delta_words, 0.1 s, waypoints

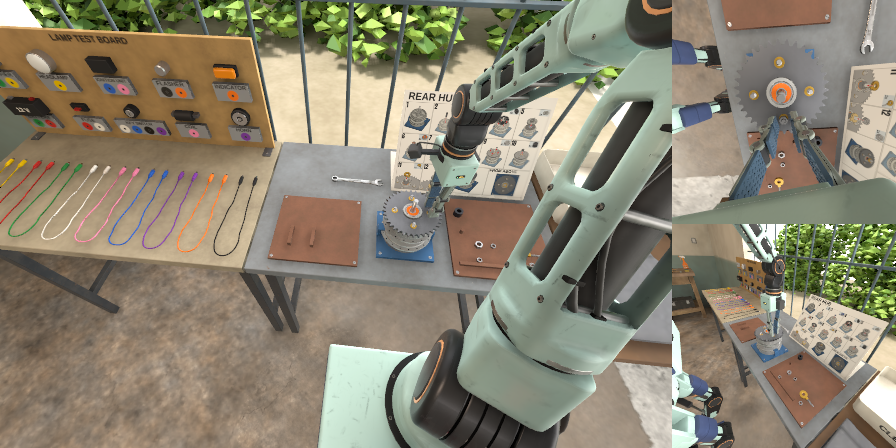R 244 570 454, 0 100 0, -10 0 100, 22. Base. Camera 710, 0 82 57, 100 0 0

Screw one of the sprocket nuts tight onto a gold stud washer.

R near 1 tipnear 1 ccw 43 B500500500
